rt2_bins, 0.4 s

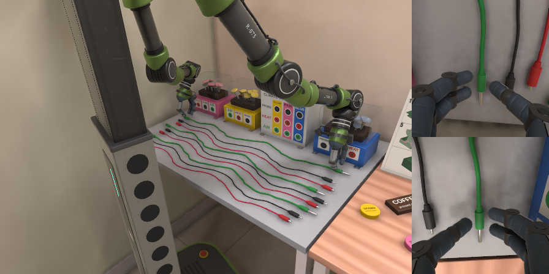R 554 -273 38, 8 -1 -100, 94 34 7, 20, tips 0 -19 145, 12 18 147, -12 18 147. L 337 501 39, 4 5 -100, -98 -19 -5, 21, tips 0 20 146, 12 -18 147, -12 -18 147. Base. Camera -267 -834 701, 41 77 -49, 86 -51 -10

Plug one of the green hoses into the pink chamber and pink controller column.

0 124 126 118 126 135 130 212 128 128 128 128 128 128 128 128 128 128 128 128 128 128 128 212 128 128 128 128 128 128 128 128 128 128 128 128
